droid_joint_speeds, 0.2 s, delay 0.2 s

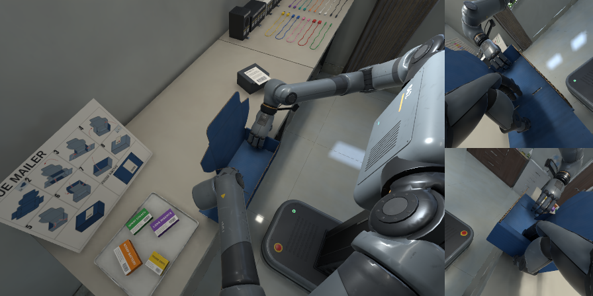R joints 13 43 -38 118 65 -69 -42, 422 -91 822, 1 -2 -100, 2 100 -2, 12, tips 16 38 121, 25 66 124, 6 67 124, -14 67 120. L joints 25 70 -53 121 89 -44 -52, 427 155 832, 7 -4 -100, 0 100 -4, 52, tips 17 -13 124, 27 -81 125, 6 -81 125, -16 -81 121. Torso joints 695. Base. Camera 271 418 1565, 31 -45 -84, -85 -52 -4

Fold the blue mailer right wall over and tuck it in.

[-0.01, 0.00, 0.00, 0.01, -0.01, 0.00, 0.00, 1.00, 0.000, 0.000, 0.000, 0.000, 0.000, 0.000, 0.000, 0.000, 0.000, 0.000, 0.000, 0.000, 0.02, -0.01, 0.02, 0.05, -0.09, 0.02, 0.07, 0.46, 0.000, 0.000, 0.000, 0.000, 0.000, 0.000, 0.000, 0.000, 0.000, 0.000, 0.000, 0.000, 0.000, 0.000, 0.000, 0.00]
